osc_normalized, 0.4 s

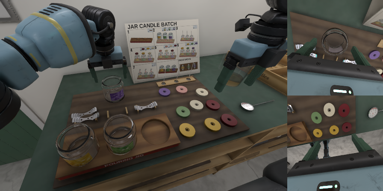R 406 -352 195, 0 1 -100, 0 -100 -1, 98. L 656 -7 121, 14 1 -99, -1 -100 -1, 107. Base. Head -16 42. Camera 211 -23 404, 71 -20 -68, -28 -96 0

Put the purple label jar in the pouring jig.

[0.000, 0.000, 0.000, 0.000, 0.000, 0.000, -0.78, -0.007, -0.001, -0.087, -0.006, 0.002, 0.006, -0.95, 0.000, 0.000, 0.000, 0.000, 0.000]
